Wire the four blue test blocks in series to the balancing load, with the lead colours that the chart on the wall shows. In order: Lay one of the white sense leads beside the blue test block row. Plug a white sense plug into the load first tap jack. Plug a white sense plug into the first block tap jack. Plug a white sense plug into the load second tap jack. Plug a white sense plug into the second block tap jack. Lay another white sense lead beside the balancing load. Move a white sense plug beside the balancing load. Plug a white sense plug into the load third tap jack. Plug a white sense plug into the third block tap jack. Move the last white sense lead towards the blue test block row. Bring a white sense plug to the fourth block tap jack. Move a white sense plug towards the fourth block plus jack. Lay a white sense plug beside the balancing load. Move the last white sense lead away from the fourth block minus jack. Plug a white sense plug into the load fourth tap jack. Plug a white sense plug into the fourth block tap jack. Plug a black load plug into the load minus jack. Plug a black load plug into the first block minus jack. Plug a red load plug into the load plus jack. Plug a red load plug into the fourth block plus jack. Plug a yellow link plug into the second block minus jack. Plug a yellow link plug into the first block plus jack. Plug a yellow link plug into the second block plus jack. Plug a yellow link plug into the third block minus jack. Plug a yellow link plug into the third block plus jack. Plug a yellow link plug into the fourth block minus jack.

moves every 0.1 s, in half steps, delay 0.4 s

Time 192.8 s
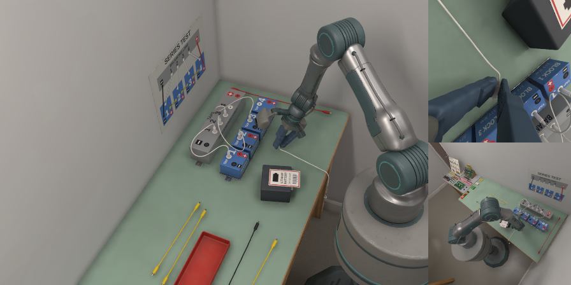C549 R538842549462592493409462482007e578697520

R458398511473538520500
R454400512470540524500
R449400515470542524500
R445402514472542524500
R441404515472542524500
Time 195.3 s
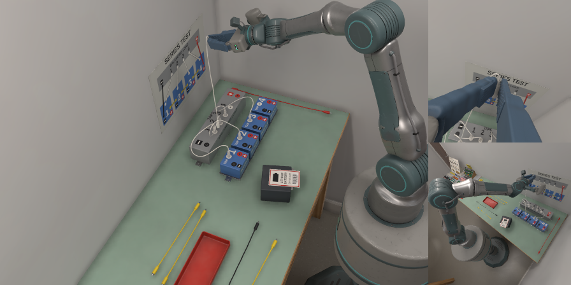C549 R481725570415534540542498591007e585659479

R602508469
R602512469
R602522471
R599528472
R597538472
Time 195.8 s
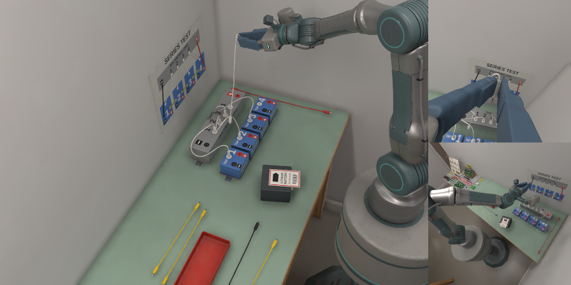C549 R507722564415533542544499590007e600651467

R593544473
R588550474
R582554474
R569552477
R556548480
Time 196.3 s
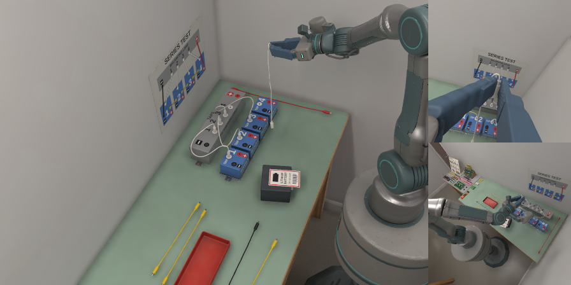C549 R533729557415533542544499590007e609648460

R541538485
R529528489
R516514492
hold
R501498496
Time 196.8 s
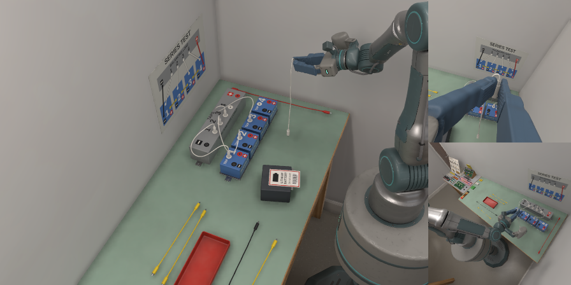C549 R551742552415533542544499590007e613649463

hold
hold
hold
hold
hold
